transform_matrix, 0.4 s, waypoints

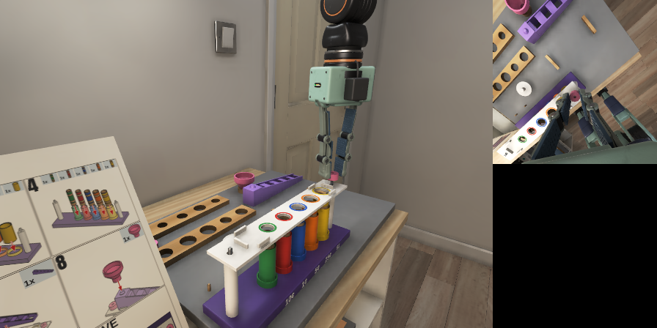R 409 -77 170, 0 0 -100, -46 -89 0, 23. Base. Camera 193 414 345, 64 -70 -32, -74 -67 -1
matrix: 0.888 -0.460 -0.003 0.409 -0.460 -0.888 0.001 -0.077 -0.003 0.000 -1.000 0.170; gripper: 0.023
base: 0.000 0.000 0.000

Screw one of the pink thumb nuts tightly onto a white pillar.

matrix: 0.888 -0.460 -0.003 0.411 -0.460 -0.888 0.001 -0.076 -0.003 0.001 -1.000 0.161; gripper: 0.017
